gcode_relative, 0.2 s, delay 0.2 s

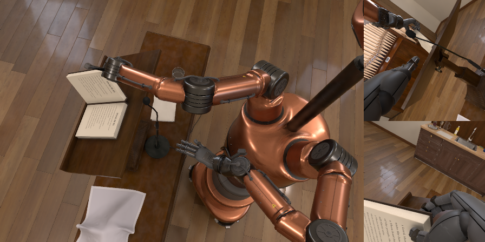R 500 -565 1391, 41 -20 -89, -68 -72 -16, 18, tips 13 27 103, 19 60 105, 5 57 104, -8 34 52. L 366 -86 1370, 19 -18 -96, -41 88 -25, 26, tips 47 -87 62, 23 -122 80, 3 -129 86, -15 -121 81. Camera 636 95 2467, -25 -28 -93, -85 52 7

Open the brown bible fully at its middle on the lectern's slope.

T1 G91 G1 X-16.1 Y-6.5 Z-9.2 A4.2 B-2.4 C-6.4 S22.5
T1 M100 (thumb) -0.6 -2.4 0.3
T1 M100 (index) 0.0 1.2 -0.2
T1 M100 (middle) -0.3 1.2 0.3
T1 M100 (ring) 0.0 0.5 -1.3
T2 G91 G1 X0.0 Y0.0 Z0.0 A0.0 B0.0 C0.0 S25.6
